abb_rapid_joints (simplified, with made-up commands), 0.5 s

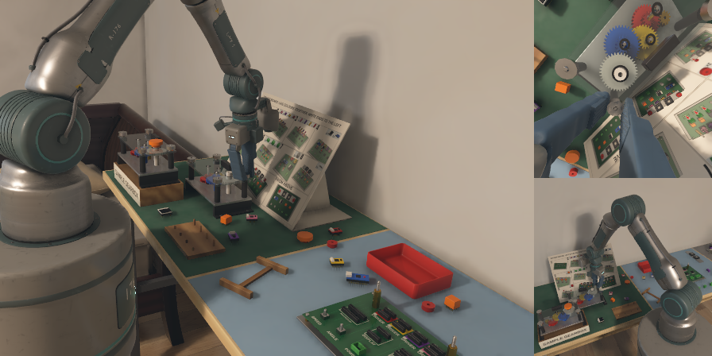R joints -48 37 105 2 29 84, 411 426 902, 8 11 -99, 61 78 14, 22. Torso joints 199. Base. Camera 326 -850 1363, 10 93 -35, 99 -9 5
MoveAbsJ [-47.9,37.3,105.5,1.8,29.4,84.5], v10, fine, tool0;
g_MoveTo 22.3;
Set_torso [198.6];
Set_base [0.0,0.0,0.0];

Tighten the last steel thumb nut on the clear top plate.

MoveAbsJ [-46.8,37.8,104.3,9.4,31.7,47.5], v80, fine, tool0;
g_MoveTo 37.2;
